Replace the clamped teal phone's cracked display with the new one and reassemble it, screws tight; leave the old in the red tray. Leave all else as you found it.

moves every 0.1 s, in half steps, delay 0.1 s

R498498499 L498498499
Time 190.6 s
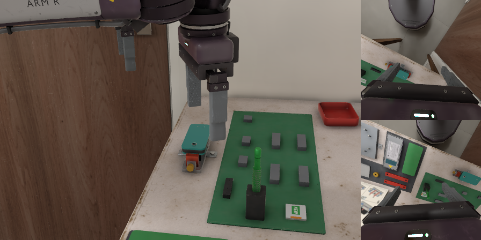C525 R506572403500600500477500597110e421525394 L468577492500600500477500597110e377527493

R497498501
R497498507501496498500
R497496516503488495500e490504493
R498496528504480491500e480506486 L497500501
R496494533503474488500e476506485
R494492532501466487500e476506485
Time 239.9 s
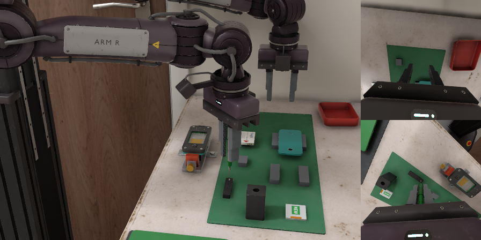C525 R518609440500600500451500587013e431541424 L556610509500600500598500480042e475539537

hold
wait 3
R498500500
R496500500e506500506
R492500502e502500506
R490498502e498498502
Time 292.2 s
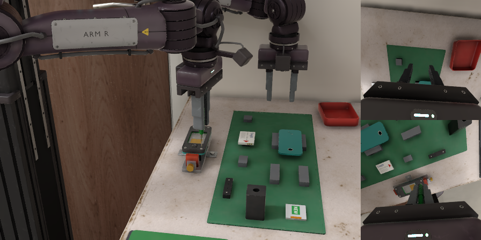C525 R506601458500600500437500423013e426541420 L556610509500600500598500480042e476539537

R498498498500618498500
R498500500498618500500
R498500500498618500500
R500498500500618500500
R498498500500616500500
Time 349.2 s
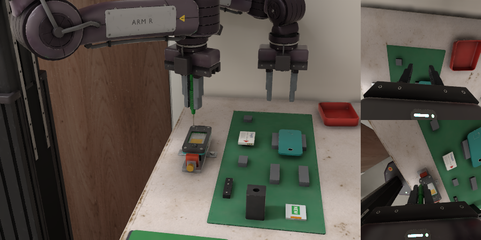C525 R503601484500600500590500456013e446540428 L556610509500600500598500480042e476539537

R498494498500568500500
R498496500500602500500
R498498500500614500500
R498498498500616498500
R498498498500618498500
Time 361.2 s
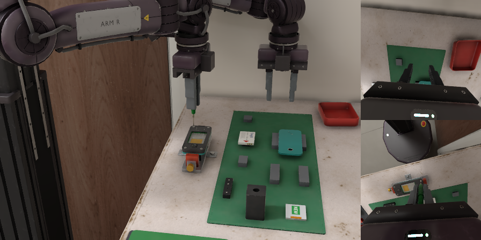C525 R503601484500600500514500599013e436541423 L556610509500600500598500480042e476539537

R498504498500380498500
R498504498500380500500
R498504498500378500500
R498504498500378500500
R498504498500380500500
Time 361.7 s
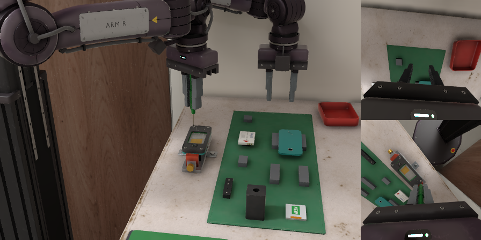C525 R503601484500600500417500555013e438541424 L556610509500600500598500480042e476539537

R498504498500380500500e530498512
R496504498500380500500
R496504498500380500500
R496504498500380500500
R498504498500380500500e522498500
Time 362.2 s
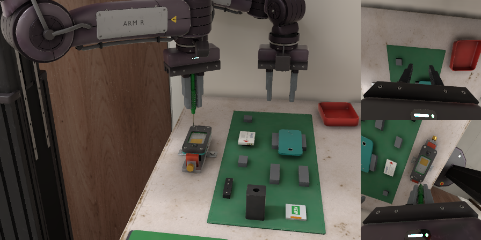C525 R503601484500600500414500449013e445540427 L556610509500600500598500480042e476539537

R498504496500380500500e510500496
R496504496500380498500e504500494
R496504496500378500500e506500494
R498504496500380500500e504500498
R498504498500380500500e502500498
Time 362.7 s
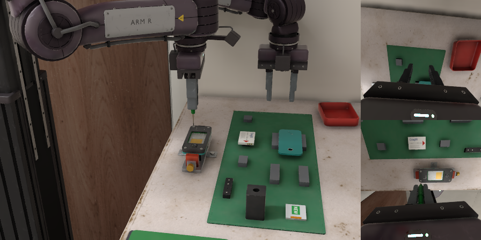C525 R503601484500600500510500400013e446540427 L556610509500600500598500480042e476539537

R498504498500380500500e504500496
R496504498500380500500e506498494
R498504496500388500500e506500496
R498502498500430500500
R498498498500474500500
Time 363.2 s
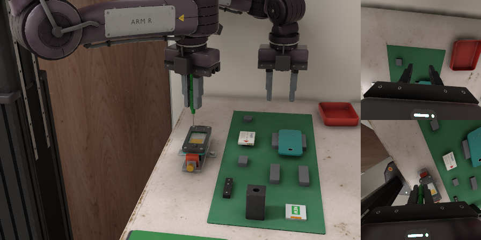C525 R503601484500600500591500459013e446540428 L556610509500600500598500480042e476539537

R498496498
R498492498
R498488498
R498488498
R498492498
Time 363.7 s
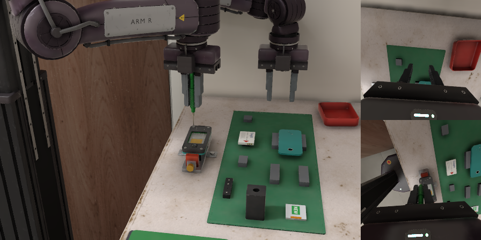C525 R503599484500600500593500463013e444540430 L556610509500600500598500480042e476539537

hold
hold
hold
R500498494500528500500
R502498488500560500500
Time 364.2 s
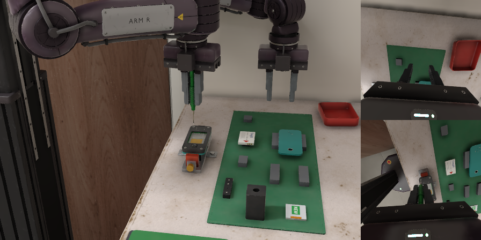C525 R503599483500600500590500456013e443540430 L556610509500600500598500480042e476539537

R504500474500584500500
R508500460500598498500
R512500444500606498500
R518498430500608500500
R520498420500608500500
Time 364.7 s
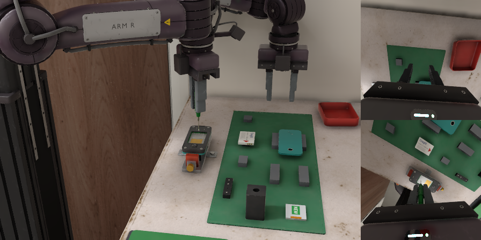C525 R506599471500600500518501402013e435541425 L556610509500600500598500480042e476539537

R522500416500608500500
R522500414498608500500
R522498414498608500500
R522498418498606498500
R520500422498606498500
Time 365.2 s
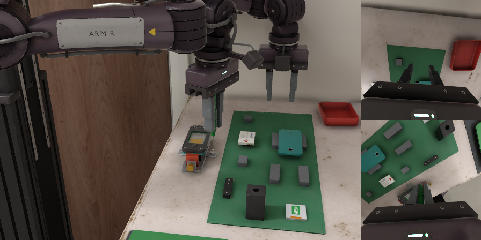C525 R513599448500600500424500435013e428541422 L556610509500600500598500480042e476539537

R518500428500608500500
R516502438500608500500
R510514456498608500500
R506526474498606500500
R502530488500606500500
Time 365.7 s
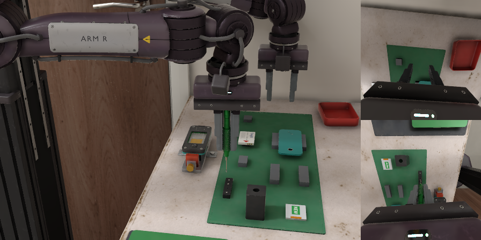C525 R517602433500600500405500532013e427541421 L556610509500600500598500480042e476539537

R498528496500604500500
R496522502500590500500
R498514500498570500500
R498508500500538500500
R498504500
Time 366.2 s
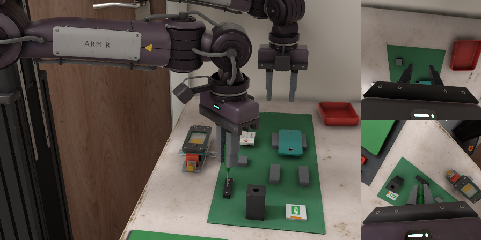C525 R517608433500600500451500587013e428541422 L556610509500600500598500480042e476539537

hold
R498500500
hold
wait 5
R498500500
R498502500
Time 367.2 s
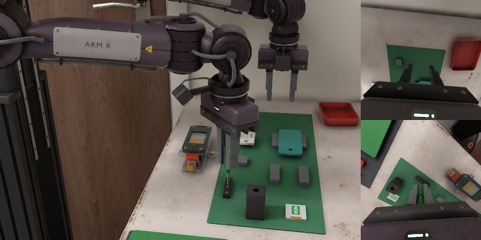C525 R517608433500600500451500587013e428541422 L556610509500600500598500480042e476539537

hold
hold
hold
R498498500
R498496500
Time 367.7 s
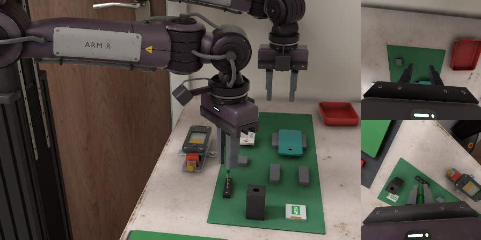C525 R517609433500600500451500587013e428541422 L556610509500600500598500480042e476539537

R498498500
R498502500
hold
hold
hold
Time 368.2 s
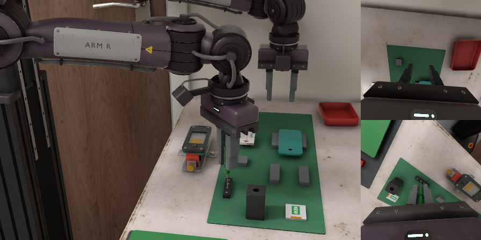C525 R517609433500600500451500587013e428541422 L556610509500600500598500480042e476539537

hold
R498500500
hold
R498500500
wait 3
R498500500
